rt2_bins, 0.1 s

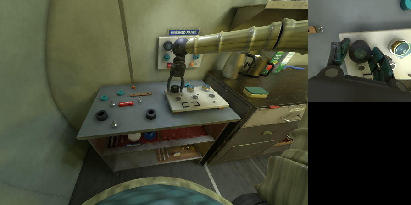R 682 -225 84, 0 0 -100, -35 -94 0, 65. Base. Head -8 40. Camera 134 -12 436, 76 -11 -64, -14 -99 0

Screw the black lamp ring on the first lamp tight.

0 128 128 128 128 128 167 106 128 128 128 128 128
